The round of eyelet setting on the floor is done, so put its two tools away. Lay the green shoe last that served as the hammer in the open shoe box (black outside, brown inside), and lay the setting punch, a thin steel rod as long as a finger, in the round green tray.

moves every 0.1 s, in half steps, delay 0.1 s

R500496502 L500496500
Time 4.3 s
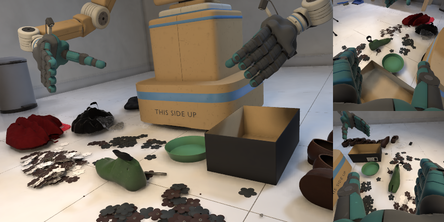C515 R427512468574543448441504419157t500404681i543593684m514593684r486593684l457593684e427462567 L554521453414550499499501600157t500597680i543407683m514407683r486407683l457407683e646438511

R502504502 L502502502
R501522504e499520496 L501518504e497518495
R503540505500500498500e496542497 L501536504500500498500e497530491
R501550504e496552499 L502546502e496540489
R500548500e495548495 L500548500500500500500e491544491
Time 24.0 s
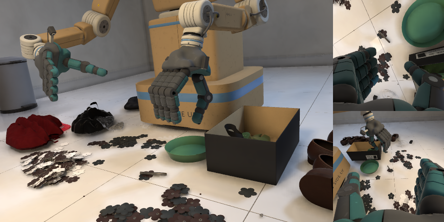C515 R427518468574543448441504419157t500404681i543593684m514593684r486593684l457593684e426471568 L504547425475595479578532553074t500558680i543458683m514458683r486458683l457458683e579482501

L431538500500456502500
L438548509500456502500
L445556518500456502500
L454562523500456502500
L463564529500458502500
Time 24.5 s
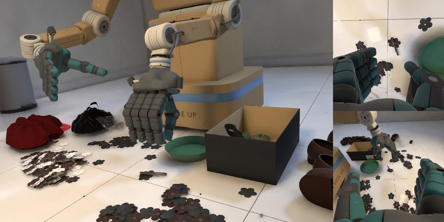C515 R427519468574543448441504419157t500404681i543593684m514593684r486593684l457593684e426471568 L487560426485595472549532581074t500558680i543458683m514458683r486458683l457458683e556482502

L471564532500460502500
L477556529500464502500
L485542522500472500500
L494524515500484500500
L499508508500494502500
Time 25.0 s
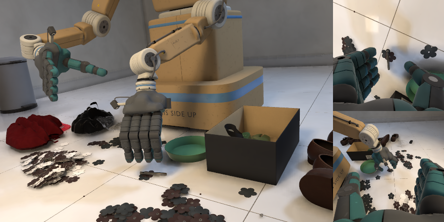C515 R427519468574543448441504419157t500404681i543593684m514593684r486593684l457593684e426471568 L480575433494595469520531593074t500558680i543458683m514458683r486458683l457458683e543479502

hold
hold
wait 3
L502496498
hold
hold
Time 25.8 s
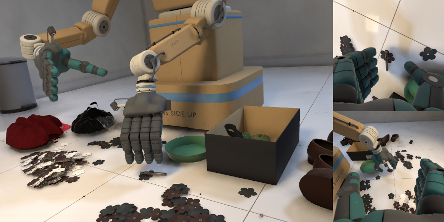C515 R427519468574543448441504419157t500404681i543593684m514593684r486593684l457593684e426471568 L480576433494595469519531593074t500558680i543458683m514458683r486458683l457458683e543479502

hold
Lt500485500i500494500m500494500r500494500l500494500
Lt500486501
Lt500480498
Lt500481497
Lt500481496
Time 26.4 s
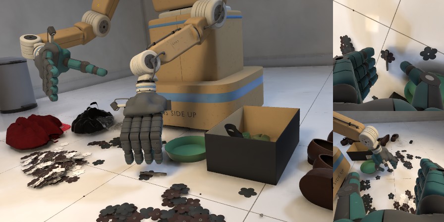C515 R427519468574543448441504419157t500404681i543593684m514593684r486593684l457593684e426471568 L480576433494595469519531593065t500544680i543453683m514453683r486453683l457453683e543479502

Lt500484497
Lt500486498
Lt500487498
Lt500488498
Lt500488498
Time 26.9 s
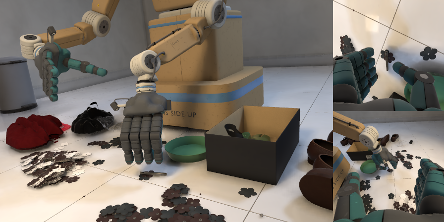C515 R427519468574543448441504419157t500404681i543593684m514593684r486593684l457593684e426471568 L480576433494595469519531593045t500524676i543453683m514453683r486453683l457453683e543479502

Lt500488498
Lt500488497
Lt500494502
Lt500488496
Lt500488496
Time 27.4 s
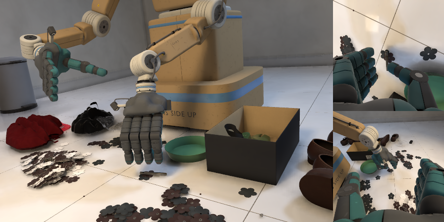C515 R427519468574543448441504419157t500404681i543593684m514593684r486593684l457593684e426471568 L480576433494595469519531593032t500510675i543453683m514453683r486453683l457453683e543479502

Lt500487494
Lt500488495
Lt500490496
hold
hold
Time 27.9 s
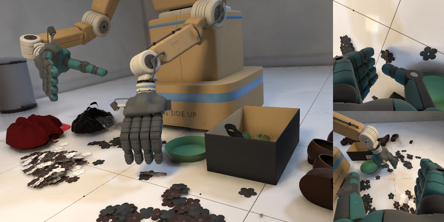C515 R427519468574543448441504419157t500404681i543593684m514593684r486593684l457593684e426471568 L480576433494595469519531593017t500495669i543453683m514453683r486453683l457453683e543479502

hold
hold
L501518504494498501500
L503540509488498502500
L502548512486500502500
L501542508485500504500
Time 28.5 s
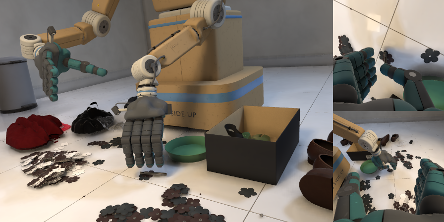C515 R427519468574543448441504419157t500404681i543593684m514593684r486593684l457593684e426471568 L480581434494594465518535592014t500492668i543453683m514453683r486453683l457453683e542479502

L499530504487500504500
L500518498
L499512496496500501500
L502510498
L504506503
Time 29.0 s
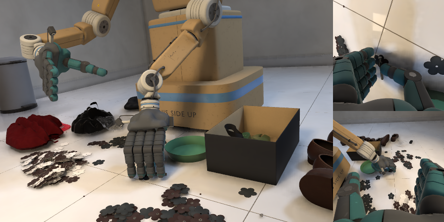C515 R427518468574543448441504419157t500404681i543593684m514593684r486593684l457593684e426471568 L480589433492590457517544588013t500491667i543453683m514453683r486453683l457453683e538477499

L504504503502500500500t500503503
Lt500507505
Lt500510507
Lt500514509
Lt500515510i500508501m500508501r500508501l500508501
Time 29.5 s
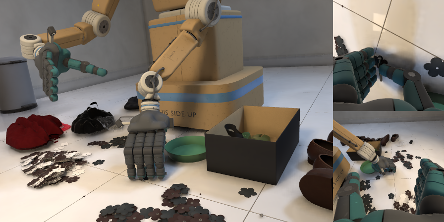C515 R427519468574543448441504419157t500404681i543593684m514593684r486593684l457593684e426470568 L479590434492590456517544588011t500489666i543453683m514453683r486453683l457453683e537477499

Lt500516510i500507501m500507501r500507501l500507501
Lt500516510i500507501m500507501r500507501l500507501
Li500508500m500508500r500508500l500508500
Li500508500m500508500r500508500l500508500
Li500508500m500508500r500508500l500508500
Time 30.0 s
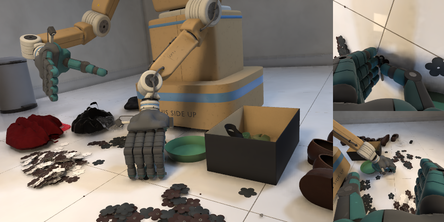C515 R427519468574543448441504419157t500404681i543593684m514593684r486593684l457593684e426470568 L479589433492589456517545588006t500493668i543461684m514461684r486461684l457461684e537477499

Lt500513509i500508500m500508500r500508500l500508500
Lt500512508i500508500m500508500r500508500l500508500
Lt500511507i500508499m500508499r500508499l500508499
Lt500510506i500509499m500509499r500509499l500509499
Lt500508505i500510498m500510498r500510498l500510498
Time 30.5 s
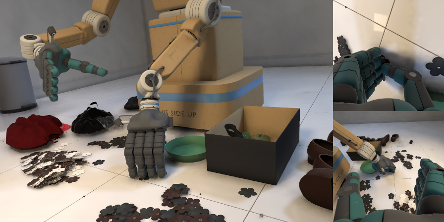C515 R427519468574543448441504419157t500404681i543593684m514593684r486593684l457593684e426470568 L479588433492589456517545588000t500494669i543471684m514471684r486471684l457471684e538477499

Lt500506504i500511497m500511497r500511497l500511497
Li500511497m500511497r500511497l500511497
L507510509t500504503i500503499m500503499r500503499l500503499
L507496509504504499500i500501499m500502499r500501499l500501499
L507480509506508499500
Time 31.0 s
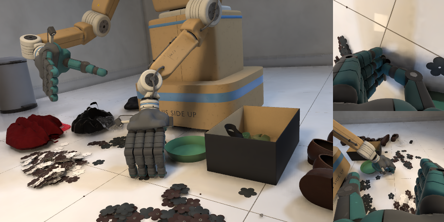C515 R427519468574543448441504419157t500404681i543593684m514593684r486593684l457593684e426470568 L479588433491589456517545588000t500496670i543474684m514474684r486474684l457474684e538477499

L506468503510520498500r500502499l500502499
L501460494515530496500i500501500m500501500r500501500l500501500
L501458494517536493500
L503458496519538493500
L508460501519540493500
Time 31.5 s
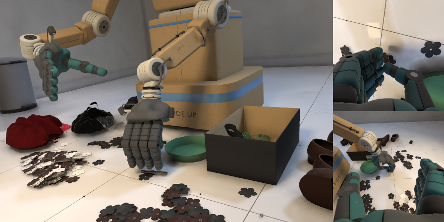C515 R427518468574543448441504419157t500404681i543593684m514593684r486593684l457593684e426471568 L480580433487594469540534585000t500498672i543475683m514475683r486475683l457475683e545480502

L515464506515542492500
L522472515509544495500
L531480521504544499500
L537490524502544498500
L535494526502544500500
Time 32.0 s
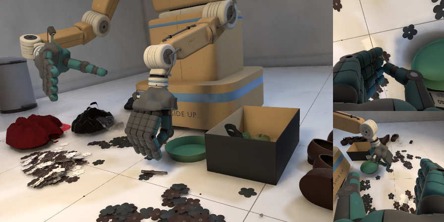C515 R427518468574543448441504419157t500404681i543593684m514593684r486593684l457593684e426471568 L485573436482597483572525565000t500499672i543475683m514475683r486475683l457475683e552482502

L535496526502544500500
L536498528500544500500
L534500528500544500500
L534502528502544500500
L533500525502542500500
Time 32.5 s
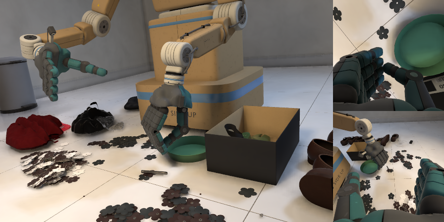C515 R427518468574543448441504419157t500404681i543593684m514593684r486593684l457593684e426470568 L494573443477597492592524530000t500499672i543475683m514475683r486475683l457475683e563483507

L532500527502542500500
L532500529502542500500
L532500527500544500500
L532502527500544500500
L530502527502542500500
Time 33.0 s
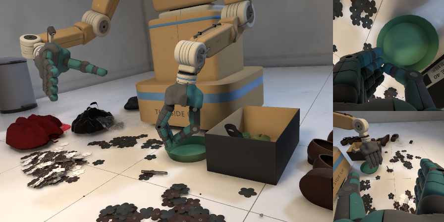C515 R427518468574543448441504419157t500404681i543593684m514593684r486593684l457593684e426470568 L503573451476597502597524490000t500499672i543475683m514475683r486475683l457475683e570484510

L528500527502542500500
L530500529500538500500
L532502531500524500500
L530502529502510500500
L518500517
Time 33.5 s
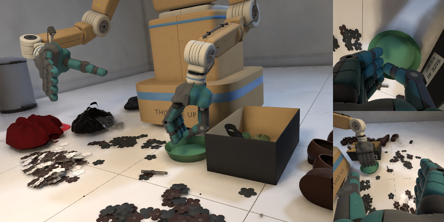C515 R427518468574543448441504419157t500404681i543593684m514593684r486593684l457593684e426470568 L511574459478597509589524461000t500499672i543475683m514475683r486475683l457475683e576484513

hold
hold
L500498500
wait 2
R500490500 L500492498
R500480500e500482490 L498482498498500500500e495488495
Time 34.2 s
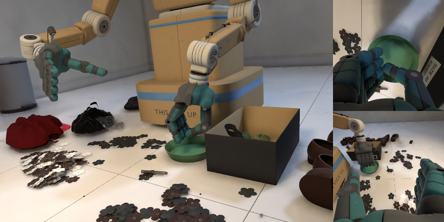C515 R427518468574543448441504419157t500404681i543593684m514593684r486593684l457593684e426470568 L513575460478597510589524461000t500499672i543475683m514475683r486475683l457475683e578484514

R500476500e502472488 L498478498e494480497
R502484502e502478488 L500484502e495484495
L505498505
R502500502
hold
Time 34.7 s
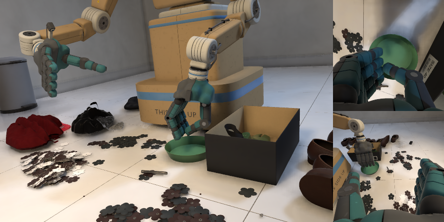C515 R427515468574543448441504419157t500404681i543593684m514593684r486593684l457593684e426467567 L513572460478597509589524461000t500499672i543475683m514475683r486475683l457475683e577480515

R502496500500500500500
hold
L494498489
L482500469
L473500451500492500500
